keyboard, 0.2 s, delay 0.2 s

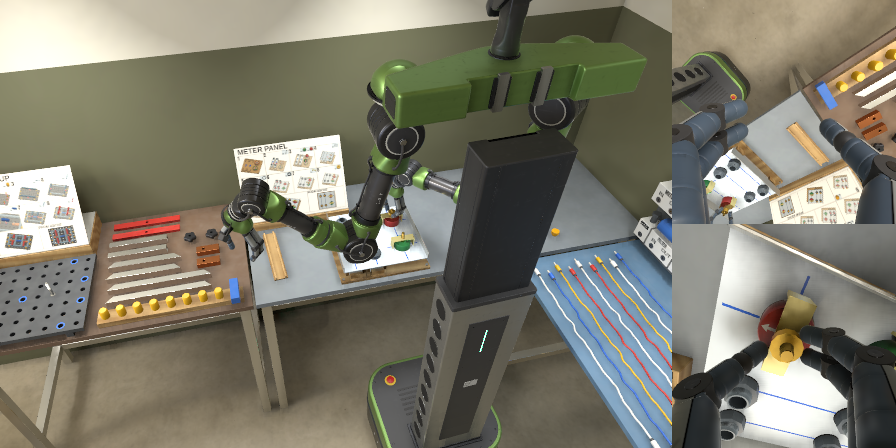R 194 1309 1486, 0 100 0, 64 0 -77, 28, tips 0 -23 145, 12 22 147, -12 22 147. L -285 1044 1021, 0 100 0, -88 0 47, 64, tips 0 41 145, 12 -40 146, -12 -40 146. Base. Camera 1423, -1 68 73, 100 2 0

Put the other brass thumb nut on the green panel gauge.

R> e20 x22 thumb 0 14 -6 index 0 -10 -4 middle 0 -10 -4
